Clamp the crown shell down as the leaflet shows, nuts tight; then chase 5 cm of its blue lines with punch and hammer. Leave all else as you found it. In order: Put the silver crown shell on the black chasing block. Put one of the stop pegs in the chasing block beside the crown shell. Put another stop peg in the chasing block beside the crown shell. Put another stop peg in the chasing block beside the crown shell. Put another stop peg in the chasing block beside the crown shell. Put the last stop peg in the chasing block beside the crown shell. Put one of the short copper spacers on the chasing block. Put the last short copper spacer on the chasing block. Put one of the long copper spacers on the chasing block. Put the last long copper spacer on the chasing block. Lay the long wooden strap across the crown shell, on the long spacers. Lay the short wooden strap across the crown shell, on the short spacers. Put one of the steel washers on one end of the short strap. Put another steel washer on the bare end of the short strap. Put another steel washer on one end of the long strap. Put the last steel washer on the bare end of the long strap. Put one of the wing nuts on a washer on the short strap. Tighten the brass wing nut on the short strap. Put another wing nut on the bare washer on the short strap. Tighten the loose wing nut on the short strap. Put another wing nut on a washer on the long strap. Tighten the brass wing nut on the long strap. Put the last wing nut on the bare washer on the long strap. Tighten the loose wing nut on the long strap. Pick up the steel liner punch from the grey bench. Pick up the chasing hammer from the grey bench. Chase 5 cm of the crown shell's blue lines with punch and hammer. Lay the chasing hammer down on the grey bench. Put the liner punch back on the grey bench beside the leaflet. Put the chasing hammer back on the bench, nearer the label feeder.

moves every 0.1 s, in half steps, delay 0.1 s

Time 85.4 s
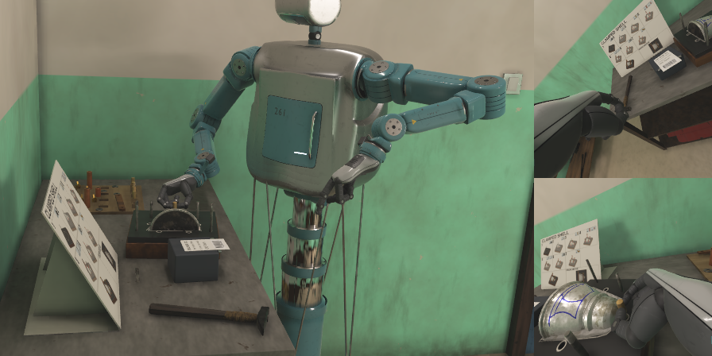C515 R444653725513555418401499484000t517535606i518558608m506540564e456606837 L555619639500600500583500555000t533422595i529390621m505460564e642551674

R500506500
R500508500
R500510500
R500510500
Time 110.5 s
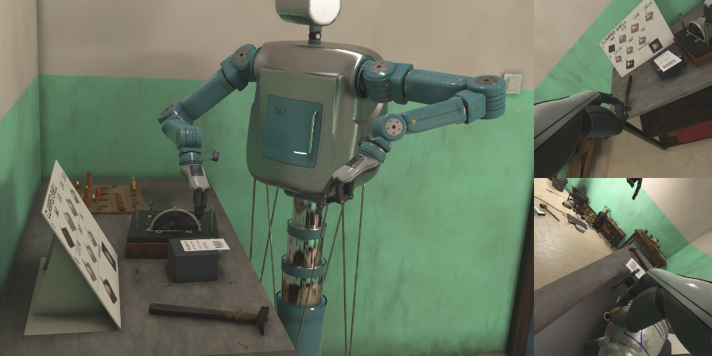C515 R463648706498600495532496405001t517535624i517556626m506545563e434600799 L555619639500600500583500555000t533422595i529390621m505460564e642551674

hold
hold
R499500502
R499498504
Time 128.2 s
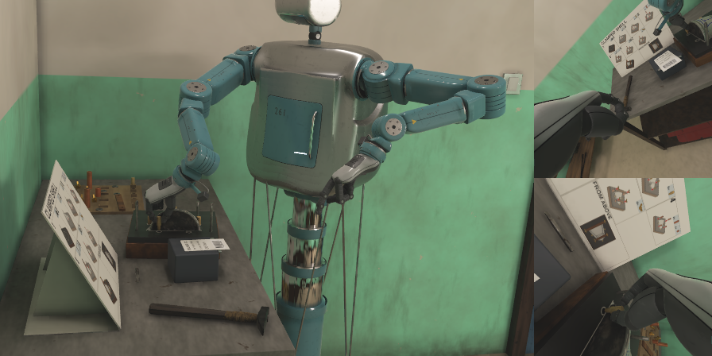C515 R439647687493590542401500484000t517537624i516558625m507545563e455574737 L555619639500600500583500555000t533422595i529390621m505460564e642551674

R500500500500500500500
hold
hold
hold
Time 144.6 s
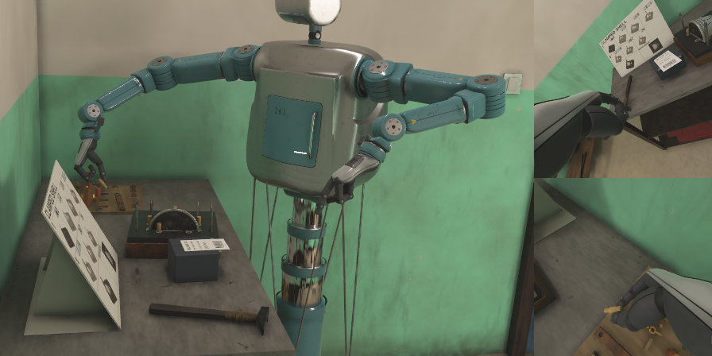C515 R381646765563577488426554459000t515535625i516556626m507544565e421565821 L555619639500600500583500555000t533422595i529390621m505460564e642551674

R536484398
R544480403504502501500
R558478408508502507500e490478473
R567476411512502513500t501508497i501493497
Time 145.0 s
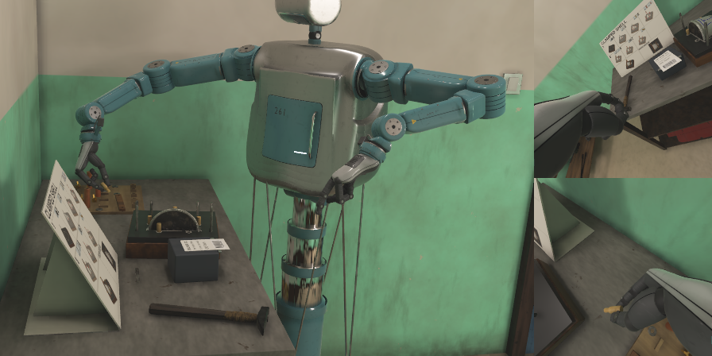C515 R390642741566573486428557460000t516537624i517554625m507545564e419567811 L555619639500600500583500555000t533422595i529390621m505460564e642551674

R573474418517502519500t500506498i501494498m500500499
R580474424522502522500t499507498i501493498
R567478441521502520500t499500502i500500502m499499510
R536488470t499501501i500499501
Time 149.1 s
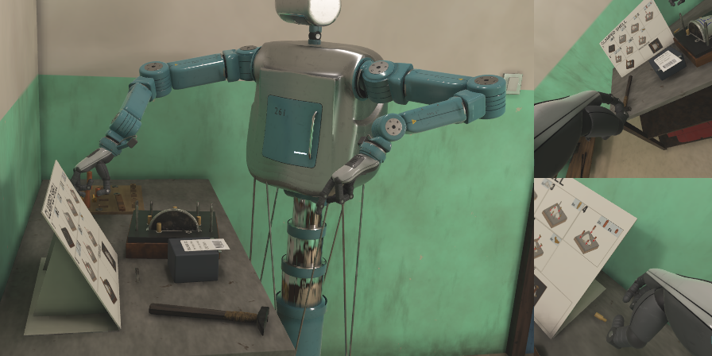C515 R392637691509597477407500462015t517525606i517567608m507544574e420566780 L555619639500600500583500555000t533422595i529390621m505460564e642551674

R500522500t500501500i500499500m500500501e506564513 L500520500e499514497
R497540501t500502499i500497499m499500500e509598516 L500538500e497526497
R497552501t501501500i500501500m500500501e512610513 L498550499e496534494
R500552500e514606507 L498552499e496536494
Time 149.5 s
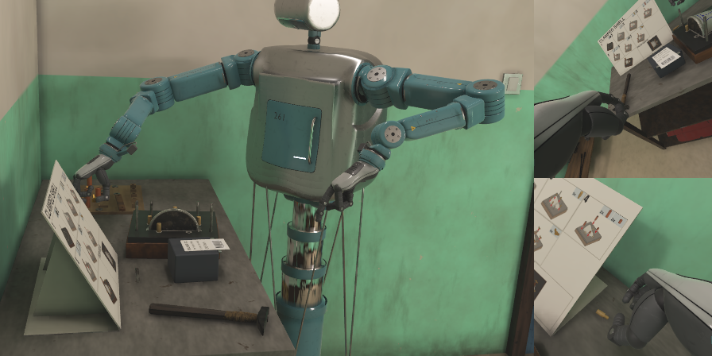C515 R392643691510597478407501462012t517527606i518564607m506544574e422578782 L555625639500600500583500555000t533422595i529390621m505460564e642554673

R500546500e515594505 L500544500e495532496
R500538500e516588503 L502538501e497526497
R501528498e516584501 L500528500e496520499
R500512500e517566500 L500514500e498508499
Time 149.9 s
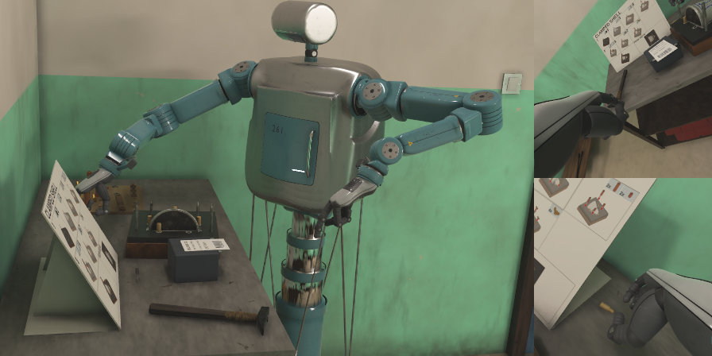C515 R392652691510597477407500462012t518528606i518566607m507544574e425598783 L555634639500600500583500555000t533422595i529390621m505460564e641561672

Re513534498
L502498501
hold
hold
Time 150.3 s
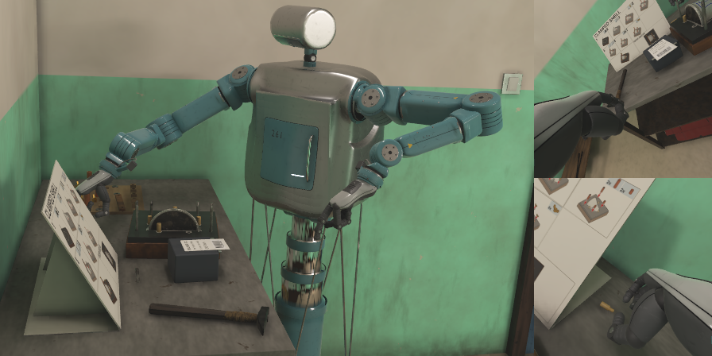C515 R392652691509597477407500462012t518528606i518566607m507544574e427607783 L555634639500600500583500555000t533422595i529390621m505460564e641561672

hold
R490512486
R481526470
R475548457
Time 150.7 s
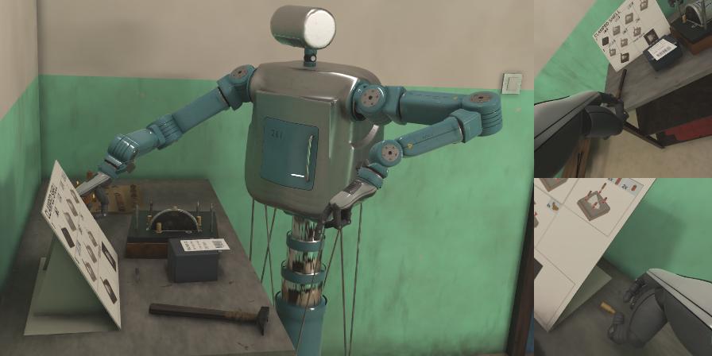C515 R391653690509597477407500462012t518528606i518566607m507544574e428607782 L555635639500600500583500555000t533422595i529390621m505460564e641561672

R472562454499500502500
R481560468
R492546487
R497528497
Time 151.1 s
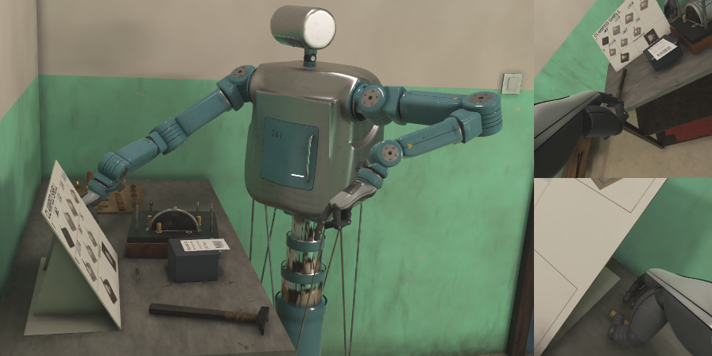C515 R386666681509597477407500462012t518528606i518566607m507544574e433608769 L555635639500600500583500555000t533422595i529390621m505460564e641562672

hold
hold
hold
R500502500
R500508500
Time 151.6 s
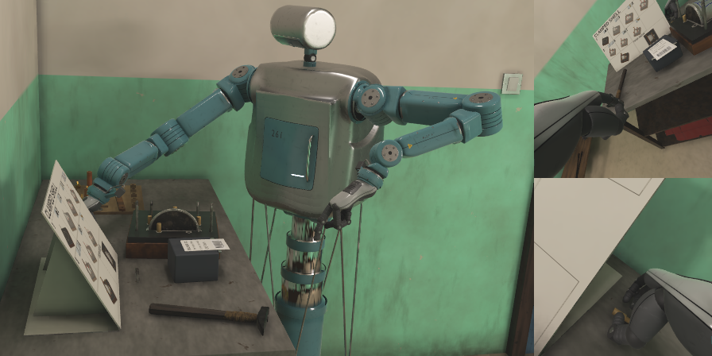C515 R386668681509597477407500462012t518528606i518566607m507544574e434608767 L555635639500600500583500555000t533422595i529390621m505460564e641561672

R502512501
R502512501
R500512500
R500512500
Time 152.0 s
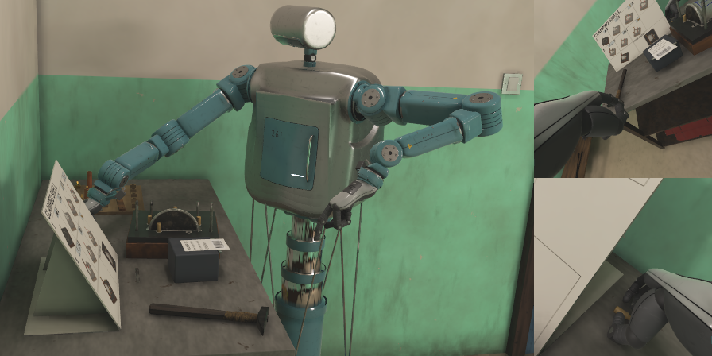C515 R386670681509597477407500462012t518528606i518566607m507544574e435609767 L555635639500600500583500555000t533422595i529390621m505460564e641561672

R500510500
R500508500
R500506500
R500504500
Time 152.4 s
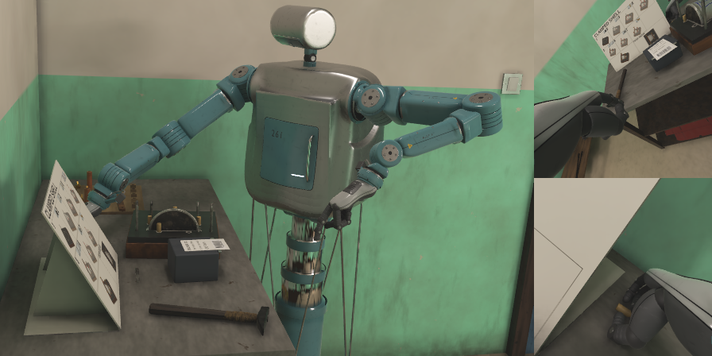C515 R386672681509597477407500462012t518528606i518566607m507544574e435609766 L555635639500600500583500555000t533422595i529390621m505460564e641561672

R500504500
R500504500
R500506500
R500508500
R500500500t500500501
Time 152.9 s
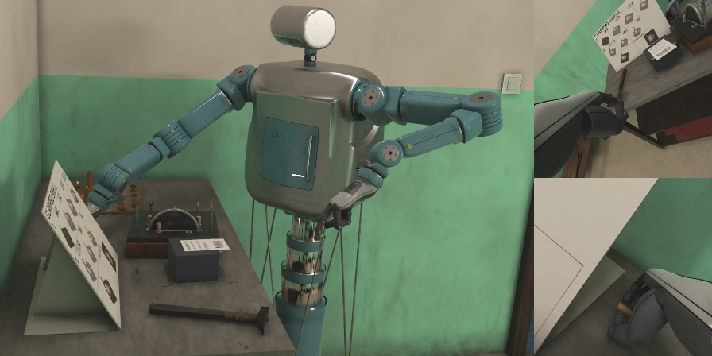C515 R386673681509597477407500462012t518528605i518566607m507544574e436609765 L555635639500600500583500555000t533422595i529390621m505460564e641561672

Rt499500502i500500501
hold
hold
hold
hold
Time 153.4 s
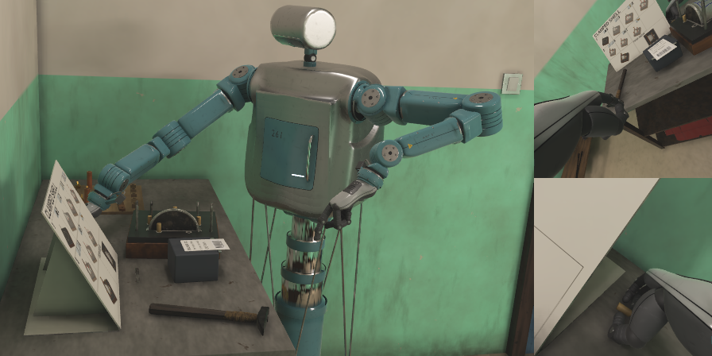C515 R386673681509597477407500462012t517528607i518566608m507544574e436609766 L555635639500600500583500555000t533422595i529390621m505460564e641562672

Rt500504500i500495500
Rt500505500
Ri500494500
Ri501494500
Ri501494500
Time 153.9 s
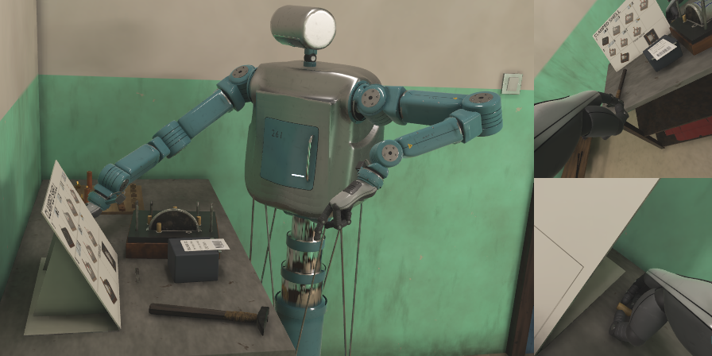C515 R386673681509597477407500462005t518532607i518560608m507544574e436609766 L555635639500600500583500555000t533422595i529390621m505460564e641562672

Rt500502500i501494500
Rt500499499i500499499
Rt500501499i500498498m500500498
Rt500503498i500497497m500500497
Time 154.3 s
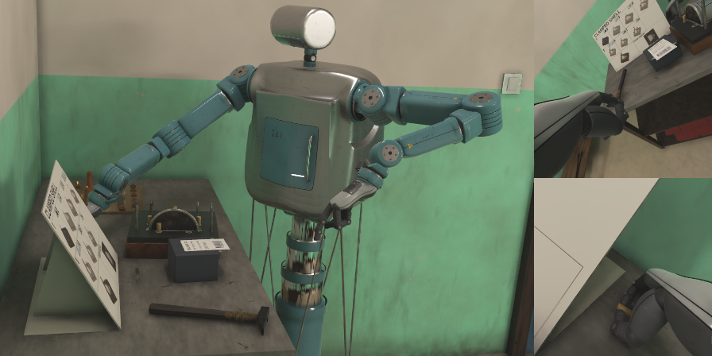C515 R386673681509597477407500462003t518532606i519556608m507544574e436609766 L555635639500600500583500555000t533422595i529390621m505460564e641561672

R500502500m500500497
R500502500t501504498i501496498m500500497
Rm500500497
R500502500t500502499i501496499m500500497
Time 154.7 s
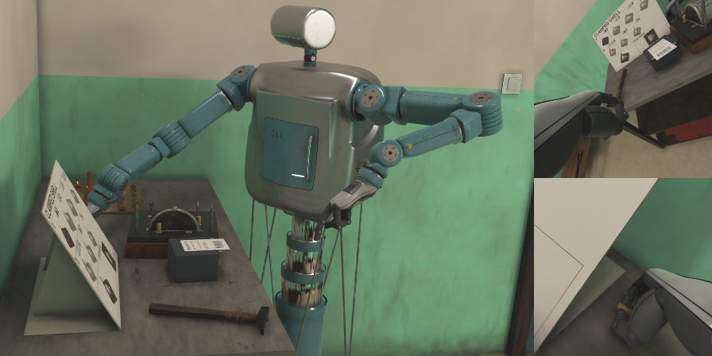C515 R386673681509597477407500462001t518534606i519556607m507544570e436609766 L555635639500600500583500555000t533422595i529390621m505460564e641561672

Rm500500497
Rt500502499m500500497
Ri500495498m500500497
Rm500500497
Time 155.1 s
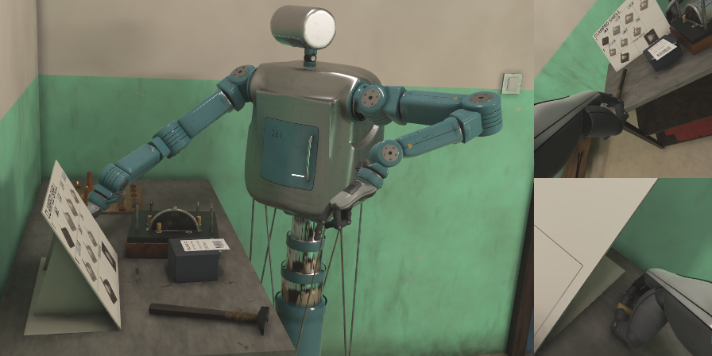C515 R386673681509597477407499462001t518534606i519556608m507544566e436610766 L555635639500600500583500555000t533422595i529390621m505460564e641561672

R500504500
Rm500501498
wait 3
Ri501497499m499498499
hold
hold
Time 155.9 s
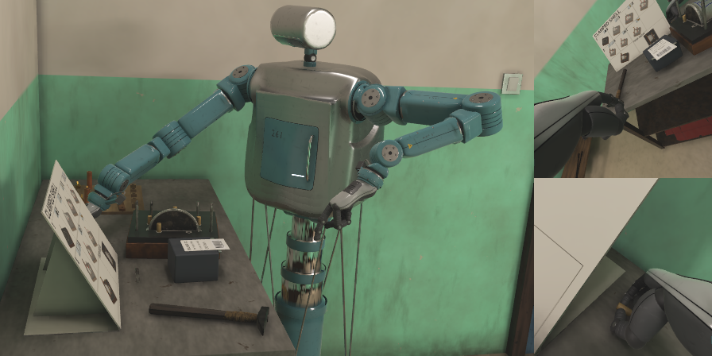C515 R386673681509597477407499462001t518534606i519556608m506544563e436610766 L555635639500600500583500555000t533422595i529390621m505460564e641562672

Rm499499500
hold
Ri500498499m500499501
hold
hold
R500502500
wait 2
R500482500
R501460503
